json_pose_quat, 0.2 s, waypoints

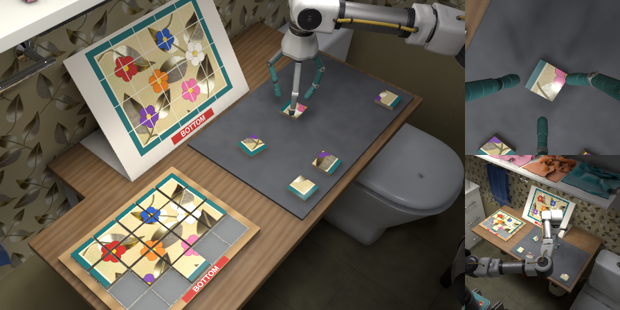R 578 -463 54, 0 1 -100, -100 5 0, 69, tips 0 -41 200, 36 20 200, -36 20 200. Base. Camera 204 388 859, 36 -56 -74, -84 -55 1
{"arm": {"position": [0.578, -0.463, 0.054], "rotation": [0.005, -0.689, 0.725, 0.002], "gripper": 0.069, "thumb": [0.000, -0.041, 0.200], "index": [0.036, 0.020, 0.200], "middle": [-0.036, 0.020, 0.200]}, "base": [0.000, 0.000, 0.000]}

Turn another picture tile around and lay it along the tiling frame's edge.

{"arm": {"position": [0.576, -0.472, 0.050], "rotation": [0.001, -0.690, 0.724, 0.000], "gripper": 0.070, "index": [0.036, 0.020, 0.199], "middle": [-0.036, 0.021, 0.200]}}
